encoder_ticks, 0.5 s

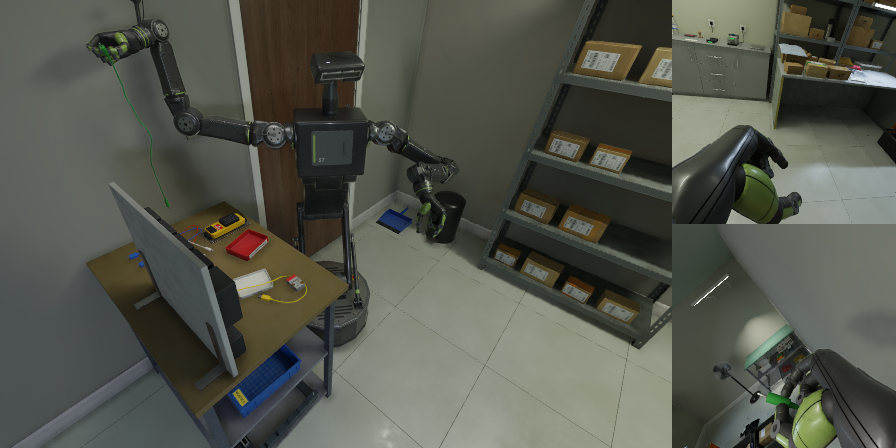R joints 28 98 67 78 58 -104 74, 188 -665 726, 96 8 -25, 8 -100 0, 1, tips 17 34 106, 19 56 109, 7 44 66, -10 42 59, -21 40 53. L joints 22 61 -22 135 25 -79 115, 483 270 241, 55 -45 -70, -63 -77 0, 19, tips 15 -23 124, 15 -71 125, 7 -44 74, -10 -40 66, -22 -39 59. Torso joints 457. Base. Camera 1283 -176 909, -79 13 -60, 15 99 3
2368,3164,2810,2932,2709,870,2885,1,17,34,106,19,56,109,7,44,66,-10,42,59,-21,40,53,2296,2738,1797,3580,2328,1152,3355,19,15,-23,124,15,-71,125,7,-44,74,-10,-40,66,-22,-39,59,457,0,0,2048

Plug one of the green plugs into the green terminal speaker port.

2364,3165,2813,2930,2709,870,2885,0,18,36,105,19,52,106,7,44,66,-10,42,59,-21,40,53,2300,2741,1793,3578,2331,1153,3357,19,15,-23,124,15,-71,125,7,-44,74,-10,-40,66,-21,-39,60,457,0,0,2048
